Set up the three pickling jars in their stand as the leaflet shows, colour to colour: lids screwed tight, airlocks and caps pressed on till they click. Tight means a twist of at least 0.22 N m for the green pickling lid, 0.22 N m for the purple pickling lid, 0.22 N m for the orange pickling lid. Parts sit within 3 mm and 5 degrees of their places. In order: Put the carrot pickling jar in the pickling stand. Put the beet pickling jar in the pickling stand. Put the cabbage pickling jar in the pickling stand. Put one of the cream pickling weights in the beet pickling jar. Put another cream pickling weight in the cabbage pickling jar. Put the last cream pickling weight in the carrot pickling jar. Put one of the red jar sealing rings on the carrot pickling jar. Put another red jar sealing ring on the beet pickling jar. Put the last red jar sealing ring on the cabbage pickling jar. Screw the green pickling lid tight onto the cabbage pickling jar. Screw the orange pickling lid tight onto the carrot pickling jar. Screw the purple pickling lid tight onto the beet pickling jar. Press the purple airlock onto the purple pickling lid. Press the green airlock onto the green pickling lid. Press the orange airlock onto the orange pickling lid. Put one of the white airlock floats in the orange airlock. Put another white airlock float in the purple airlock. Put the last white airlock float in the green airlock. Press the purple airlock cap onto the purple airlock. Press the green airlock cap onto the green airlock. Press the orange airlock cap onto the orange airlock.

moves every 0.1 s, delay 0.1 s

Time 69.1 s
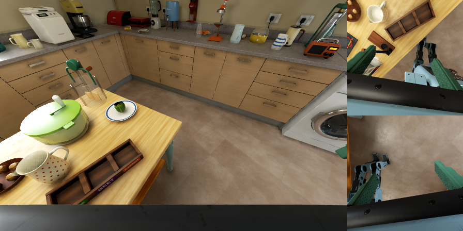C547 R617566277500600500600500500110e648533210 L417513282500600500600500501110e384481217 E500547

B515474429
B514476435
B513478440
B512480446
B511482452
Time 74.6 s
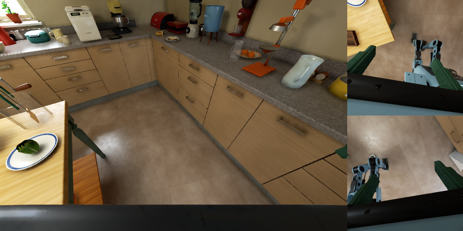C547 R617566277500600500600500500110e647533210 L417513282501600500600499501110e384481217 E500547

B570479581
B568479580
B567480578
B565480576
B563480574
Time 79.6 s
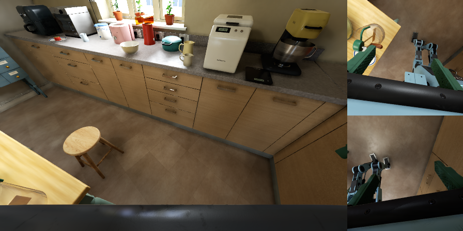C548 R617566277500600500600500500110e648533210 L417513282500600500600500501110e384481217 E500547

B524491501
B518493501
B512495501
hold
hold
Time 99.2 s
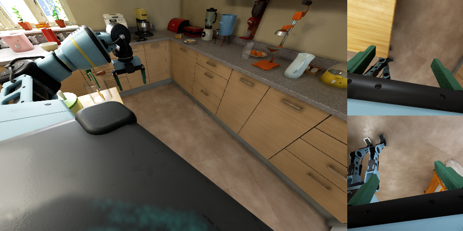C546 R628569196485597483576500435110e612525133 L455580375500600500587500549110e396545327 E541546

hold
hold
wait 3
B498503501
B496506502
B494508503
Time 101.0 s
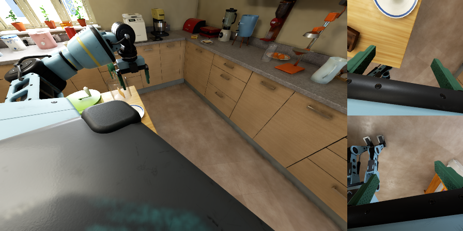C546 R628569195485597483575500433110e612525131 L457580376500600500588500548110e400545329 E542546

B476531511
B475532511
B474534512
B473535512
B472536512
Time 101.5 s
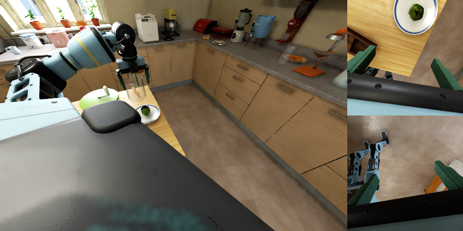C546 R628569195485597483575500433110e612525131 L457580376500600500588500548110e401545329 E542546

B472537513
B471538513
B470539513
B470539513
B470540514
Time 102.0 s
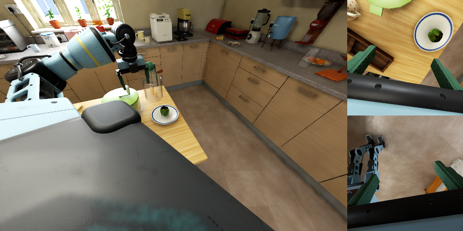C546 R628569195485597483575500433110e612525131 L457580376500600500588500548110e401545329 E542546

B470540514
B469540514
B469539514
B469539514
B470539513
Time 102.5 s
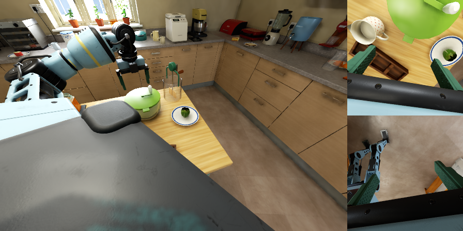C546 R628569194485597483575500433110e613525131 L457580376500600500588500548110e401545329 E542546

B471539513
B471538513
B472537513
B473536512
B473534512
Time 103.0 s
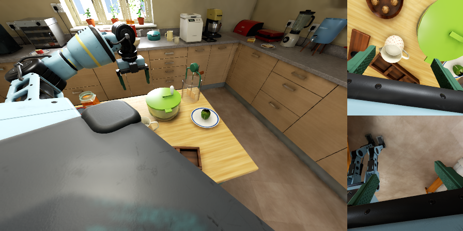C546 R628569194485597483575500433110e612525131 L457580376500600500588500548110e401545329 E542546

B474533512
B476532511
B477530510
B478529510
B480527509
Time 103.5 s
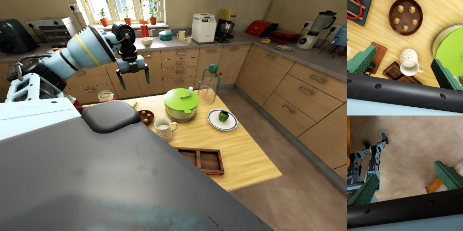C546 R628569194485597483575500433110e612525131 L457580376500600500588500548110e400545329 E542546

B481525509
B482523508
B484520507
B486518506
B488516506
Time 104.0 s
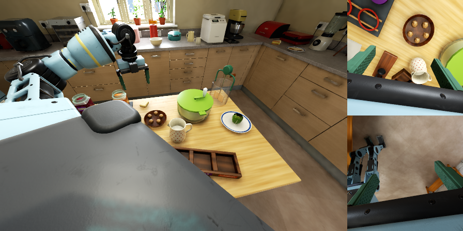C546 R628569194485597483575500433110e611525131 L457580376500600500588500548110e400545329 E542546

B490514505
B492512504
B493509503
B495506502
B497504501
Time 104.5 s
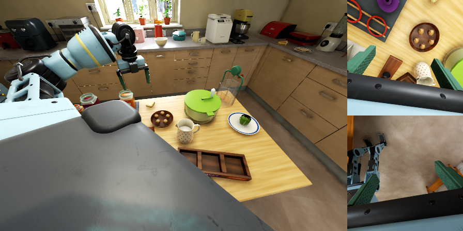C546 R628569194485597483575500433110e611525131 L457580376500600500588500548110e399545329 E542546

hold
hold
hold
hold
hold
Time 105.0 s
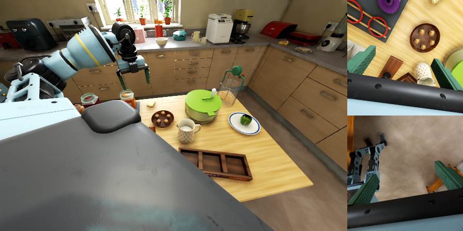C546 R628569195485597483575500433110e610525132 L457580376500600500588500548110e398545329 E542546

hold
hold
hold
L496502504500500500492
L491506509
L484511516500501500500
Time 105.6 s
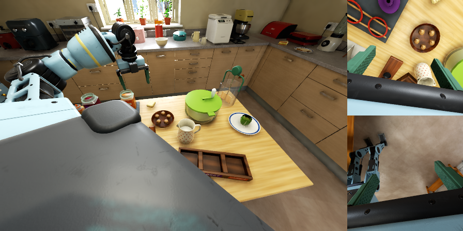C546 R628569195485597483575500433110e610525132 L457581376500600500588500548103e398545329 E542546

L477515523500502500500
L472519530500502500500
L469521532500502500500
L468522533501502500500
L467522534501502500500
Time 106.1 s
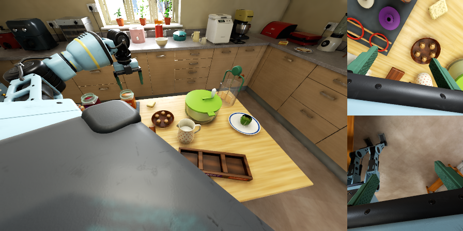C546 R628569195485597483575500433110e610525132 L444589389500600499589500545102e397546328 E542546

L468522534501503500500
L468522534
L469521533501502501500
L472520530501502501500
L476517526501502500500
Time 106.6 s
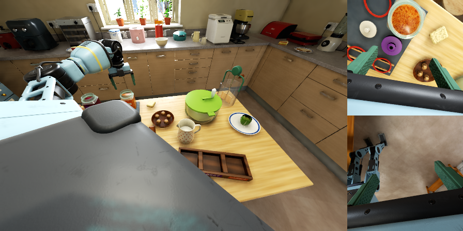C546 R628569195485597483575500433110e610525132 L427601407500600499591500542102e404551333 E542546

L481513521
L488509514501501500500
L494505508
L497502504
hold
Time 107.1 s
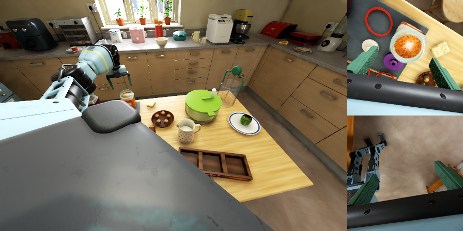C546 R628569195485597483575500433110e610525132 L418608417500600500592500540102e415554339 E542546

hold
hold
hold
L501504500
L503510500
L506517499
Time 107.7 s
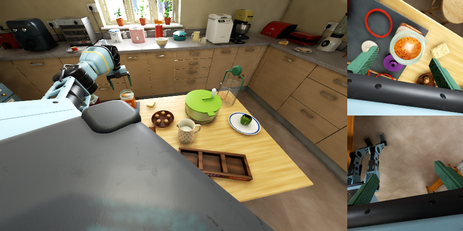C546 R628569195485597483575500433110e610525132 L418609418500600500592500540102e415554340 E542546

L506522499
L504522500500500501500
L503519500
L501515500
L500510500
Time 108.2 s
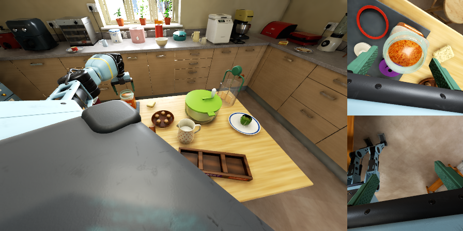C546 R628569194485597483575500433110e610525132 L421620417499600500592501539102e417558340 E542546

hold
L500501500
hold
L500500500500500500468
hold
hold
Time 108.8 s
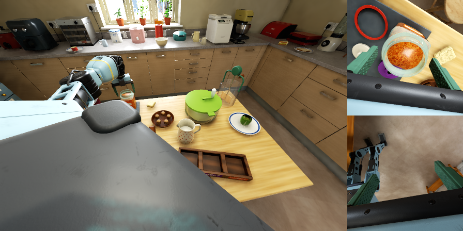C546 R628569195485597483575500433110e610525132 L421622417500600500592500539098e417559340 E542546

hold
hold
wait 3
L500494500
L500485500
L501470499
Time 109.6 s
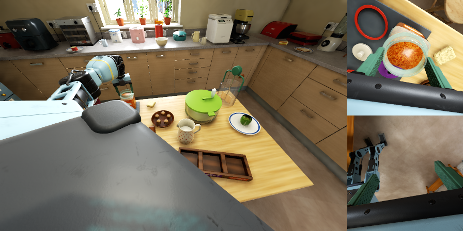C546 R628569194485597483575500433110e610525131 L421621417499600500592501539079e417559339 E542546

L505460496500500499500
L515458489500501499500
L526465483500502499500
L535476476500502500500
L541484471500502500500
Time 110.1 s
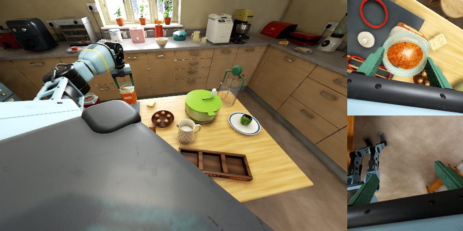C546 R628569194485597483575500433110e610525131 L428604412500600500593500538079e410553337 E542546

L544485469500502500500
L545485469499502499500
L545484469499503499500
L544485469
L544485470500502500500
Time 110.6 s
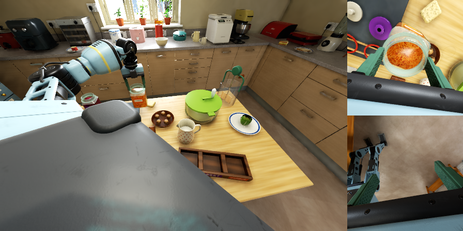C546 R628569194485597483575500433110e610525131 L451597395499600500594501534079e404551333 E542546

L545485469500503500500e509499506
L546484470500503499500
L545484470500502499500
L545486470500502499500
L545487469500503500500
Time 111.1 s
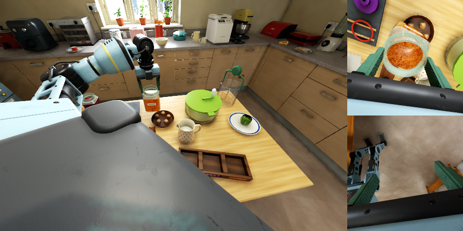C546 R628569194485597483575500433110e610525131 L475590378499600500595501531079e410552336 E542546

L545488469
L545489469499502499500e528501512
L545490469499503499500e529495512
L544491469e531490511
L545493469500502500500e533487511
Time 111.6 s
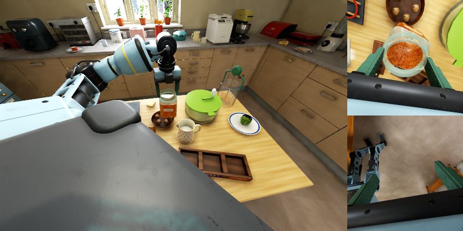C546 R628569194485597483575500433110e610525131 L499585361500600500597500526079e424553343 E542546

L546492469500502500500e536488509
L545496468500503500500e538489508
L545495469e540490505
L544499469500502500500e543495503
L545498469500502500500e543490501
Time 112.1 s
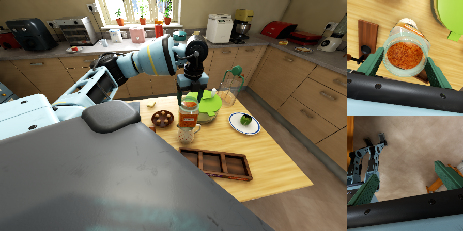C546 R628569195485597483575500433110e610525132 L523584344499600500597501523079e445548348 E542546

L545502469500503500500e544491499
L544504469e545496496
L544507469500502499500e545501492
L543509470500503500500e545503489
L542513471500503500500e545505487
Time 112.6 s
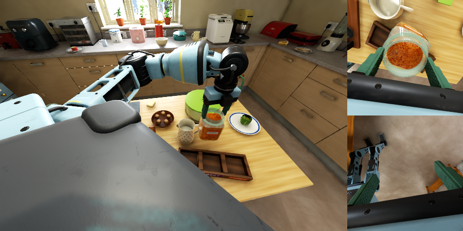C546 R628569195485597483575500433110e610525132 L547588327500600500598500518079e469546347 E542546

L541517471499502500500e542508485
L540519472500502500500e541509482
L539520472500502500500e540509480
L537522473500502500500e537510478
L536522475500502500500e534510476
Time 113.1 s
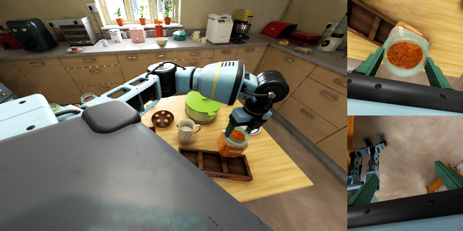C546 R627569194485597483575500433110e610525131 L569599311499600500599501514079e493550337 E542546

L530518479500502500500e528508478
L522516484e521507482
L513512491500501500500e512506489
L506507496e505503495
L501503499e501502498
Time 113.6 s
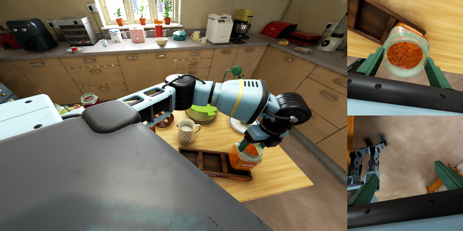C546 R627569194485597483575500433110e610525132 L582609303500600500599500512079e507555327 E542546

Le500500499
hold
hold
L498499497
L496502494500501500500
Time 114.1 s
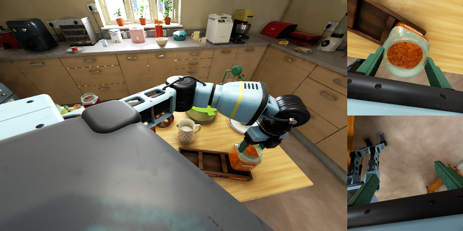C546 R628569195485597483575500433110e610525132 L582611302500600500599500511079e507556326 E542546

L496506495
L498508498
L500509500
L500509500
L500509499
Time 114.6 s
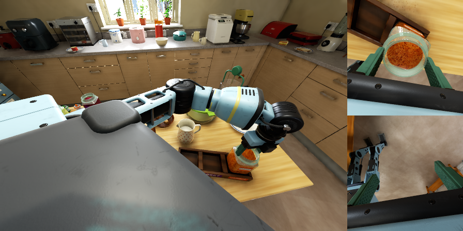C546 R628569195485597483575500433110e610525132 L581616301500600500599500511079e507559326 E542546

L500513500
L500515500
L501504501
L500500500
hold
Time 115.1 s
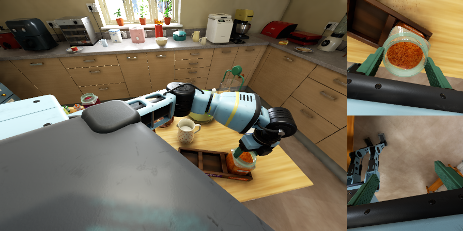C546 R628569195485597483575500433110e610525132 L581621301499600500599501510079e507562326 E542546

hold
hold
L500497500
hold
hold
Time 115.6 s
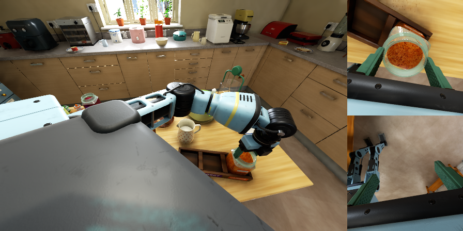C546 R628569195485597483575500433110e610525132 L581621301500600500599500510079e507562326 E542546

hold
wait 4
L500497500500500500513
L500500500
hold
hold
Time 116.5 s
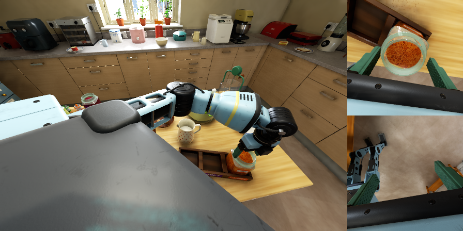C546 R628569195485597483575500433110e610525132 L581621301500600500599500510092e507561326 E542546

hold
L500496500
L500491500500500500510
L498485501
L493480504
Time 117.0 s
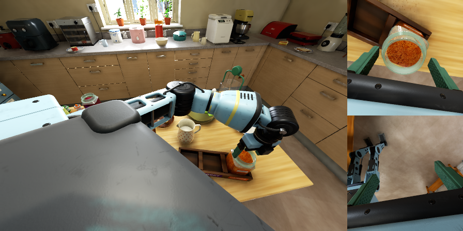C546 R628569195485597483575500433110e610525132 L581619301499600500599501510102e507561326 E542546

L484482510500499500500
L472490517500498500500
L461497522500498500500
L456499525500498500500
L454500527500497500500
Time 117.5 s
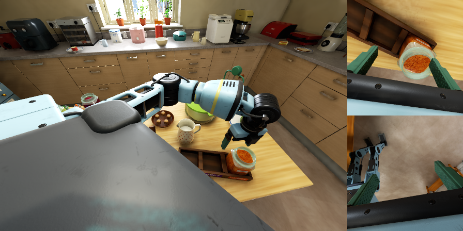C546 R628569195485597483575500433110e610525132 L567613309500600500599500513102e496558335 E542546

L454500527500497500500
L453500527499497501500
L453499526499498501500
L453499527500498500500
L454499527500497500500
